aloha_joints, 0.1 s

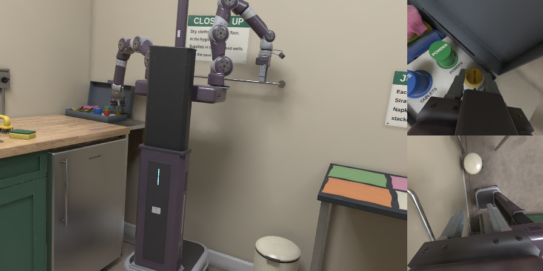R joints 61 -12 10 131 0 51 -151, 174 -386 1274, 0 0 -100, -100 -1 0, 54. L joints 64 57 23 88 -46 -32 13, 362 607 979, 58 31 -75, 47 -88 0, 45. Torso joints 902. Base. Camera -1606 -665 1270, 94 30 -18, 32 -94 9
[1.113, 0.998, 0.398, 1.534, -0.807, -0.563, 0.230, 0.48, 1.058, -0.208, 0.175, 2.283, 0.005, 0.892, -2.641, 0.57, 0.902, 0.000, 0.000, 0.000]

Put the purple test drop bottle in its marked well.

[1.125, 0.920, 0.408, 1.603, -0.818, -0.566, 0.231, 0.51, 1.059, -0.208, 0.175, 2.283, 0.005, 0.892, -2.642, 0.57, 0.901, 0.000, 0.000, 0.000]
